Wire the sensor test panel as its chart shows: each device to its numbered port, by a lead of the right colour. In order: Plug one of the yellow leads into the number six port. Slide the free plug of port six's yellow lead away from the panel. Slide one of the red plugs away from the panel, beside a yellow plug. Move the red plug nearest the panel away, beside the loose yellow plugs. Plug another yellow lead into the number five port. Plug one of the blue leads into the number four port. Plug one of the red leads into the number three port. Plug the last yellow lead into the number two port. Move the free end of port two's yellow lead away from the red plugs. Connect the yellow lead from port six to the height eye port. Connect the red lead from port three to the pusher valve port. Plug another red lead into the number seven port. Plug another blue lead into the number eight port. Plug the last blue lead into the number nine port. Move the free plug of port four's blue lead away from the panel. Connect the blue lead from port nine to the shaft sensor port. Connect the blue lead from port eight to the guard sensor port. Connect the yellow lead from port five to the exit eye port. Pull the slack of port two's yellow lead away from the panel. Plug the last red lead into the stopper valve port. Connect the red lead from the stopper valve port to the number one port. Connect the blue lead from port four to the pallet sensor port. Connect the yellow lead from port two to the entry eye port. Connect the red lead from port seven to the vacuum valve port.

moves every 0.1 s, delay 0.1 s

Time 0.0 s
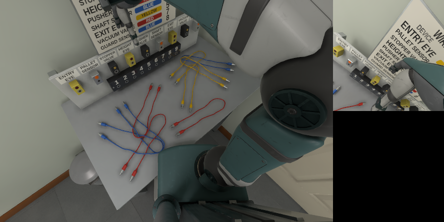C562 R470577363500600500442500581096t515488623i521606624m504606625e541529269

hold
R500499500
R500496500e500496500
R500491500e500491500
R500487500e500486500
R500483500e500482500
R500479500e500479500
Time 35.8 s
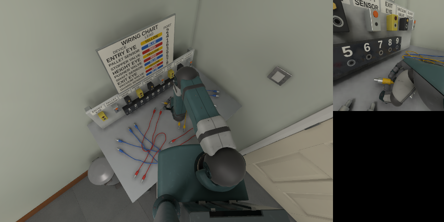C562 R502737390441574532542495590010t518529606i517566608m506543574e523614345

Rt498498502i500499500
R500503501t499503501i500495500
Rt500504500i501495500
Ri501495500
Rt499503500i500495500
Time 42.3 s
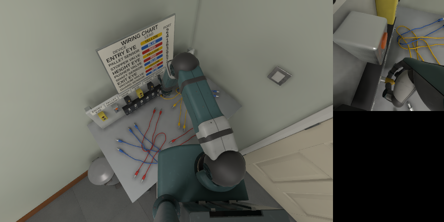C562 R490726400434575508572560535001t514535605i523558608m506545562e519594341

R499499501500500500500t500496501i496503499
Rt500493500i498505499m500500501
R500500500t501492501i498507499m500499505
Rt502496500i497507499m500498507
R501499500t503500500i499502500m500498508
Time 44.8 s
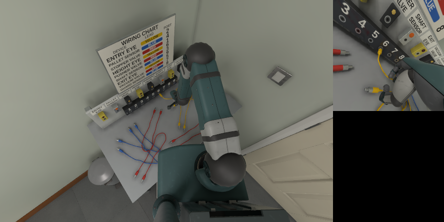C562 R518724387511599509464496593012t517528606i517566607m506544574e530585340

R504520497504491492500
R502518498502496496500
R501511499
hold
R500500500500500500500
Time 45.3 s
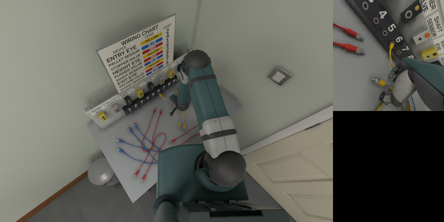C562 R520732386519597516453495588012t517528606i517566607m506544574e529594343

hold
hold
R500500500504493495500
R499501500508487490500
R499503500510484487500
R499504500510484487500
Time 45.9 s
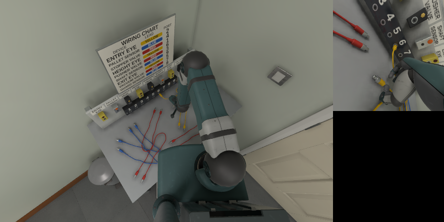C562 R520732386525593526441494581012t517528606i517566607m506544574e528595343

R499508499507488490500
R500511499504494495500
R500512500502498498500
R500511500
R500507500
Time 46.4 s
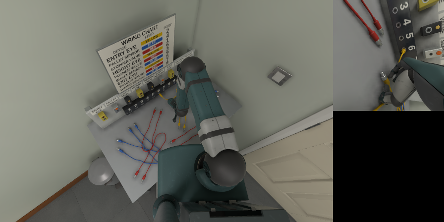C562 R520736387532587539429495571012t517528606i517566607m506544574e527602344

hold
Rt501500501
Rt502500501
hold
hold
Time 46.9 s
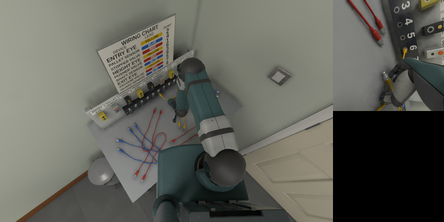C562 R520737387532586539429495571012t516528606i517566607m506544574e527603345

R500501500t501504501i500496501
hold
R500500500i500495500
R500500500t501503500i501495500
Ri501495500
Rt501497500i501495500
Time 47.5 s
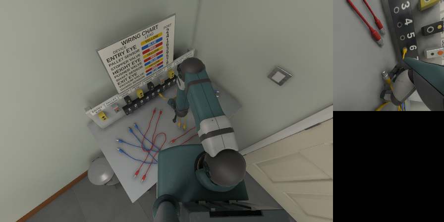C562 R520737387532586539429495571005t517532606i518560608m506544574e527603344

Rt500500499i500498498
Rt501505498i501495497m500500497
R500499499t501510496i501493496
R500497499t501507497i501494497m500500497
R500494493t501505499i501495498m500500497
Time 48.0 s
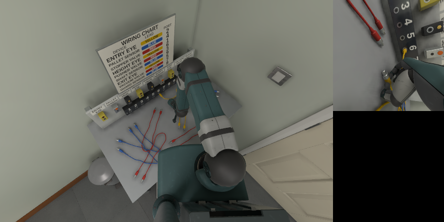C562 R520737386532587539429495571003t518533605i518558608m506544571e527603344

R501490485500499500500t500503499m500500497
R501492477i501495498m500500497
R501499471500498500500m500500497
R501506475m500500497
R501510484
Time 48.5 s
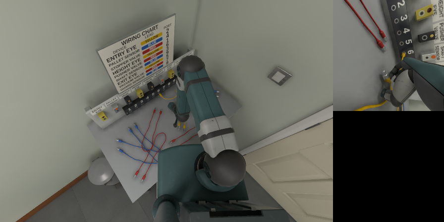C562 R520734376531586539428495569003t518534606i519559608m507544567e525600344

R500508491m500500497
R500503497
hold
Rm500501499
hold
Rt500501500i500498499
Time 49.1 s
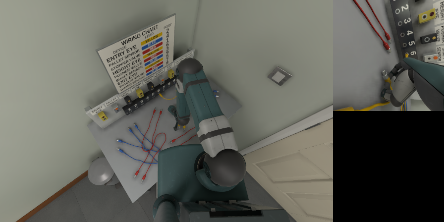C562 R520737373531587539428495569003t518534606i519559608m507544563e525603344

Rt500499500i500501500m500499501
Rt500497500i500502500
Rt500496500i500504500
Rt499492499i499511499m500500503
Rt499493500i498509499m500500506
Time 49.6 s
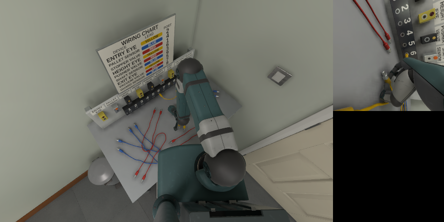C562 R520737373531587539428495569007t518531606i518561608m507544564e525603344

Rm500500506
Rt500499501i500501500m500500506
Rm500500505
hold
hold
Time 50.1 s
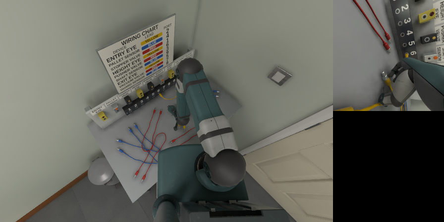C562 R520737373531587539428495569018t517524606i517570608m507543573e525603344

R500494500
R499487500t500503499i500497499
R495479499499500501500t500503500i500497500
R490474499498500503500t500504499i500497499m500500499
R481472499496501505500t500499500i500500501m500500501
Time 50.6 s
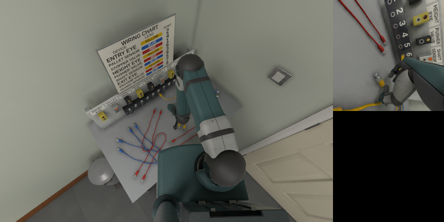C562 R519732372530587539428494569014t517526606i517568607m507543574e524598343

R472475498493502507500t500502499i500497499m500500499
R464485497491503509500t500498500i500500501m500500501
R460497496490504510500t500503500i500496499m500500499
R465510497492503508500t500499501i500501501m500500501
R473519497494502506500
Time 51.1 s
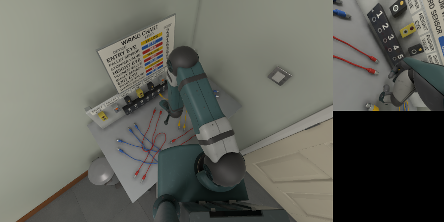C562 R502723371518595525432494573011t517528606i518565607m507543574e517585337

R484521498496502503500
R493517499498501502500i500501500
R497510499
hold
hold
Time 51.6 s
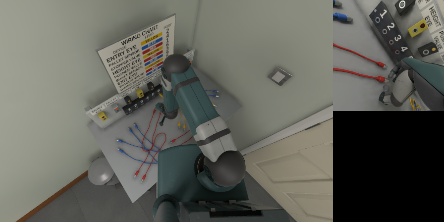C562 R496731370515597520434495575013t517527606i517567608m507543574e511593337

hold
R498501500505492496500t500502499i500498499
R496502499510485491500t501505498i501495498m500500498
R495503498514482489500t500502499i500498499m500500499
R494505498514482489500t501505499i501496499m500500498
R496508499511487492500t500499501i499501501m500500501
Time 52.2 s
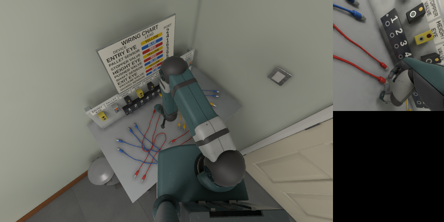C562 R495732370520592535421494561008t517530605i518564606m507543573e509596337

R498511500506493495500
R499513499502497498500
R499511499
R500506500
hold
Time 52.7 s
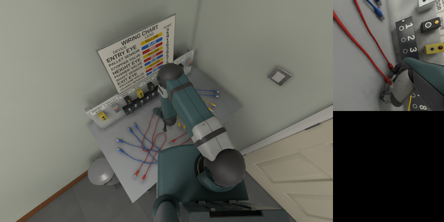C562 R493737370522586547413495550009t517530606i518564607m507543574e507603337

R500502500500500500500t501499501
hold
Rt501504501i500496500
R500501500
Ri501495500
Ri501495500
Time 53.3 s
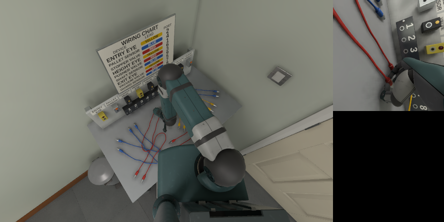C562 R493737370522586547413495549007t517531606i518563607m507543574e507603337

R501500500t501499500i500499500
Rt501503498i500496498m500500498
Rt501507497i501493496m500500497
Rt501505498i501495497m500500497
Rt500503499i501496498m500500497
